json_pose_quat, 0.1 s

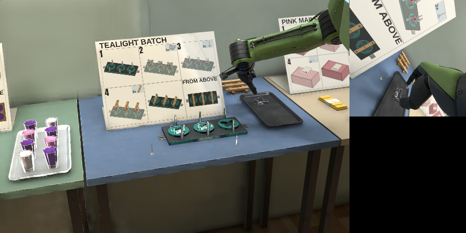R 265 -603 85, -46 -22 -86, 30 -95 9, 25, tips 15 19 124, 15 74 126, 7 43 74, -10 40 66. Base. Camera 340 800 648, 13 -89 -44, -99 -13 -3
{"arm": {"position": [0.265, -0.603, 0.085], "rotation": [0.081, 0.955, 0.133, -0.252], "gripper": 0.025, "thumb": [0.015, 0.019, 0.124], "index": [0.015, 0.074, 0.126], "middle": [0.007, 0.043, 0.074], "ring": [-0.010, 0.040, 0.066]}, "base": [0.000, 0.000, 0.000]}

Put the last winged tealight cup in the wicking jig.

{"arm": {"position": [0.247, -0.627, 0.076], "rotation": [0.097, 0.936, 0.201, -0.273], "thumb": [0.015, 0.018, 0.124]}}
